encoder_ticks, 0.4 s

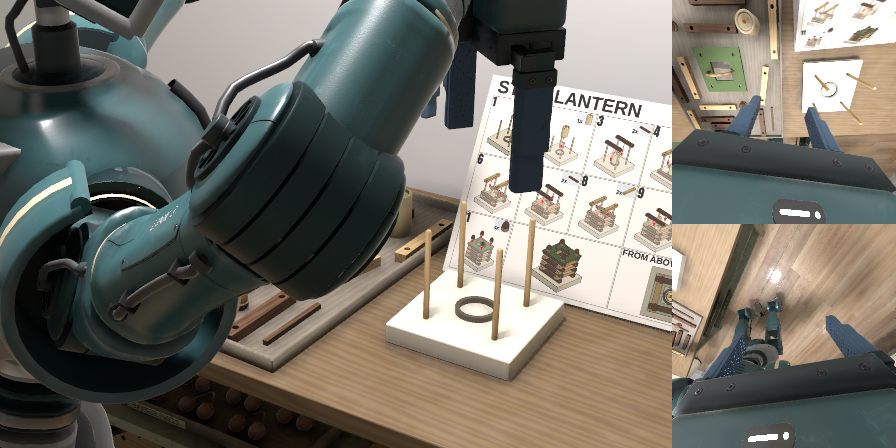R joints 159 55 -114 102 -45 115 -131, 311 -279 507, 0 0 -100, 0 -100 0, 110. L joints 117 61 -113 82 103 -93 44, 491 412 278, -1 0 -100, 43 -90 0, 62. Torso joints 443. Base. Camera 17 -953 799, 23 87 -44, 96 -26 -1
3855,2671,752,3212,1537,3356,563,110,3380,2737,761,2976,3220,986,2551,62,443,0,0,2048

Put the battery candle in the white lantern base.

3854,2671,752,3213,1537,3355,563,110,3292,2747,718,2845,3207,1083,2483,62,443,0,0,2048
